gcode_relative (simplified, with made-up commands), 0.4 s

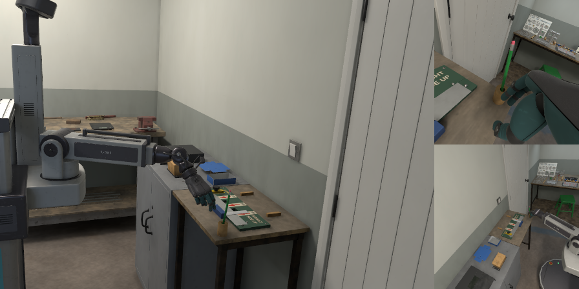R 593 -309 96, 35 2 -94, 14 -99 3, 38, tips 15 21 122, 24 74 123, 6 74 123, -9 31 78, -18 32 70. Base. Camera -11 -1730 739, 39 89 -24, 92 -38 7

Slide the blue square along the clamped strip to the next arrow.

G91 G1 X31.1 Y36.3 Z-5.9 A-3.8 B6.1 C25.7 S38.4
